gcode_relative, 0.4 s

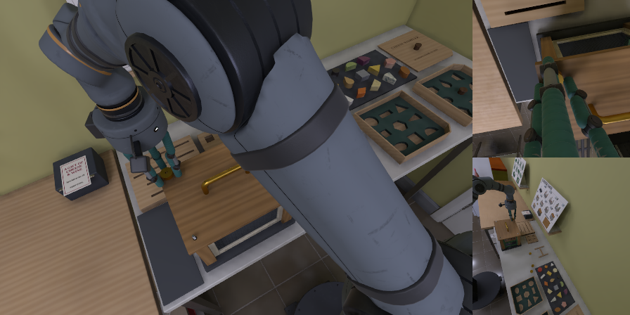R 530 316 212, 0 0 -100, 56 -83 0, 35. Base. Camera 192 273 670, 53 -19 -82, -46 -89 -9

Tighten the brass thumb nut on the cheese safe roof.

G91 G1 X-0.7 Y-0.4 Z0.1 A0.1 B-0.2 C48.4 S34.5
